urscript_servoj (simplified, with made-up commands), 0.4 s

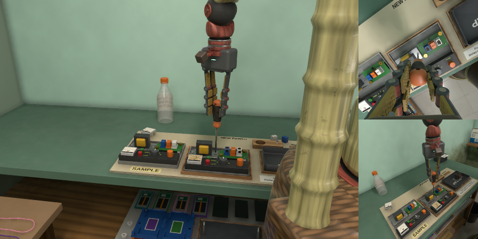R joints -11 14 37 94 0 35 63, 554 102 1059, 0 0 -100, -78 -62 0, 26. Torso joints 395. Base. Camera -277 392 1375, 91 -19 -37, -21 -98 -1
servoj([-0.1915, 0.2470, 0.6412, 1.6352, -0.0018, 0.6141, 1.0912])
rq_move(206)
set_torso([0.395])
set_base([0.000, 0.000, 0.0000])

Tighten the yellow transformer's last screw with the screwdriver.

servoj([-0.1888, 0.2477, 0.6414, 1.6362, -0.0034, 0.6122, 0.2066])
rq_move(223)
